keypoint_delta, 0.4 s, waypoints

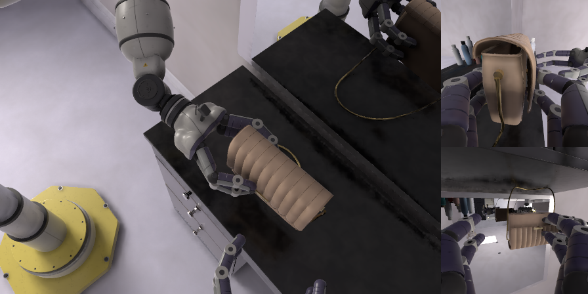R 126 845 122, 49 18 86, -87 0 49, 169, tips 29 -98 235, 29 97 235, -29 97 235, -29 -97 235. L 96 810 346, 79 15 -59, -60 1 -80, 76, tips 29 50 234, 29 -52 234, -29 -56 234, -29 37 234. Camera 1018, 0 89 46, 100 0 0

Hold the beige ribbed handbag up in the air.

R500500500504500497496500502t500499500i500500500m500500500r500500500 L500501500497496497502496504t500543499i500536490m500538491r500462485
